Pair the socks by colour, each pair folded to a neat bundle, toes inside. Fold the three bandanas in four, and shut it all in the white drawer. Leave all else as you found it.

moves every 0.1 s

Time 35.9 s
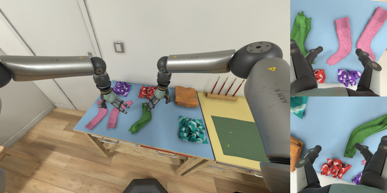C544 R519629362500600500409500460089t500444645i523602629m500550646r477602629e570530314 L438627353501600500402501522087t500556646i523398629m500451647r477397629e391530300

R486501485500496500500t500508500m500489500 L489497506t500492499m500511500
R487502485500496500500t500509500m500488500 L489497507500500501500t500492500m500512500
R487502485500495500500t500509500m500488500 L490497507t500492500m500512500
R487501486500495500500t500509500m500488500 L491497507t500491500m500512500
R486501486500496500500t500508500m500488500 L490497507t500491500m500512500
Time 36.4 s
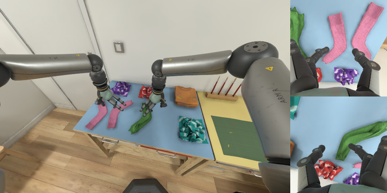C544 R512630354501600500412501452060t500455645i523602629m500532647r477602629e568530314 L432626357500600500402500522059t500545645i523398629m500469647r477397629e391530300

R486502486500496500500t500508500m500490500 L491497506t500491500m500505500
R486503486500496501500t500509500m500495500 L492497506t500490500m500505500
R486502487500496501500t500511500m500497500 L492497507t500489500
R487502487500496500500t500512500m500498500e488499501 L493497506t500488500
R487503487500495500500t500512500 L493497505t500497499m500506498e505498502
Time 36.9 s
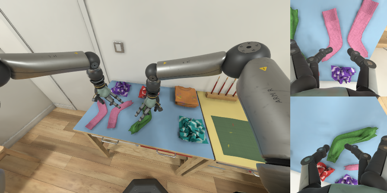C544 R503632347500600500416500445038t500468645i523602629m500523647r477602629e564530315 L427624361500600500402500522037t500531645i523398629m500477647r477397629e391530300

R486502488500495500500t500507498i500498501m500487496r500498502 L493497506t500488496i500502502m500519493r500504503e506498503
R486502488500496500500t500501500i500501500m500499500r500501500 L495496506t500497500i500500499m500499500r500499500e506500504
R487503488500496500500t500502500m500502501 L495498505t500498500m500498501r500499500e506501504
R487504489500496500500t500502501m500506502 L495498506t500500501i500498498m500490503
R486504489500496500500t500503500 L496497506t500499501i500498498
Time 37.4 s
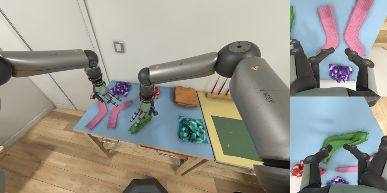C544 R495634341501600500421501438029t500474645i523602629m500521647r477602630e558530316 L423623365500600500402500522027t500526644i523401632m500481646r477397629e393529301

R486505489500496500500 L496496505
R486506488500496501500 L496497505i500496496r500499499
R487506489500496501500 L496497505i500497498r500498498
R487507490500496500500 L497497505
R486508490500496500500 L497497505i500497497
